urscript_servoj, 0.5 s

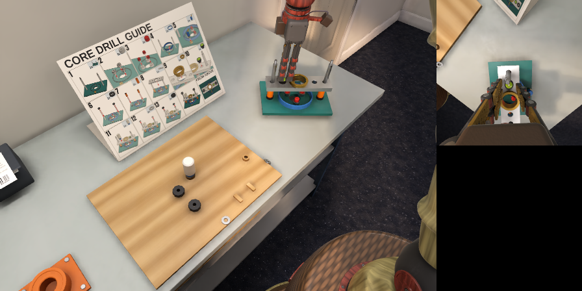R joints 34 25 18 80 1 56 -79, 576 -360 124, 1 1 -100, 71 -70 0, 33. Torso joints 131. Camera 170 294 700, 46 -42 -78, -69 -72 -1
servoj([0.5894, 0.4431, 0.3106, 1.4003, 0.0142, 0.9818, -1.3873])
rq_move(191)
set_torso([0.131])

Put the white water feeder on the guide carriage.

servoj([0.5432, 0.3310, 0.2551, 1.4166, 0.0133, 1.1315, -1.3208])
rq_move(166)
